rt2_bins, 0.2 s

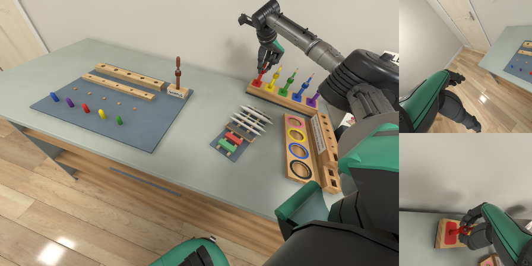R 548 -644 914, -12 -2 -99, 9 -100 1, 15, tips 15 33 124, 24 61 125, 6 64 126, -10 43 56, -22 42 51. L 485 287 1289, 0 0 -100, -95 -30 0, 96, tips 15 12 123, 21 -106 124, 4 -106 125, -13 -107 122, -28 -104 102. Base. Head -32 39. Camera 164 -46 1214, 51 -42 -76, -52 -84 11

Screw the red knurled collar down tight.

0 128 128 127 127 128 196 212 128 125 129 128 130 129 128 130 129 128 127 128 128 128 128 128 128 128 128 128 128 0 128 128 128 128 128 128 128 128 128 128 128 128 128 128 128 128 128 128 128 128
